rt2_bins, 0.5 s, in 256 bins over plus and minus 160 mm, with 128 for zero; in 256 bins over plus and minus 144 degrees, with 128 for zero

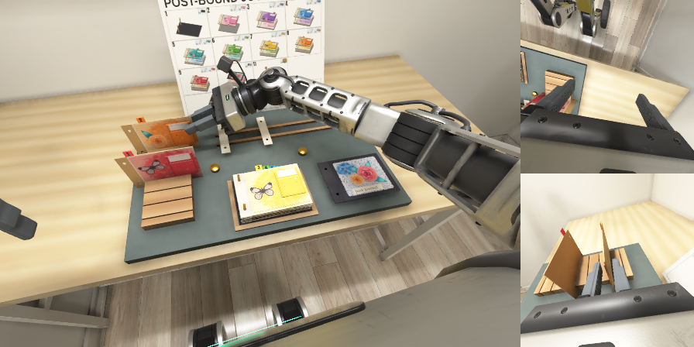R 540 28 880, 5 94 -34, 100 -6 0, 20. L 280 270 1000, 0 0 -100, 0 100 0, 110. Base. Head -15 54. Camera 110 -19 1247, 56 -15 -81, -26 -96 0

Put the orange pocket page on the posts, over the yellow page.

0 128 136 125 128 128 128 255 128 128 128 128 128 128 0 128 128 128 128 128
